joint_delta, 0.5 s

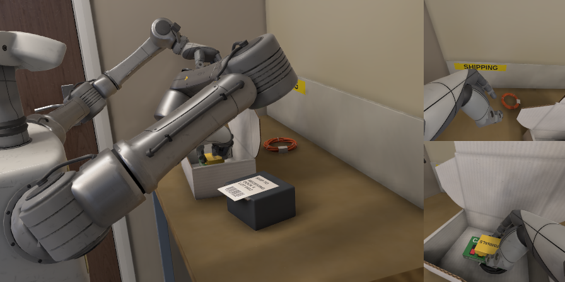R joints 113 28 -87 103 -116 70 -43, 545 167 67, 14 48 -87, 96 -29 -1, 25, tips 14 21 134, 17 76 136, 7 49 68, -11 47 60. L joints 61 72 -22 63 -78 78 -163, 700 402 225, 1 -61 -79, -100 -2 0, 18, tips 15 -27 134, 17 -75 135, 7 -47 80, -11 -43 71. Torso joints 550. Base. Camera 14 -867 506, 43 84 -32, 87 -48 -9

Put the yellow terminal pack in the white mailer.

R495493494503486505515485t498512498i501489497m500500500r500499500 L500500500500500500500501t500500500i500501500m500500500r500500500 B500500500
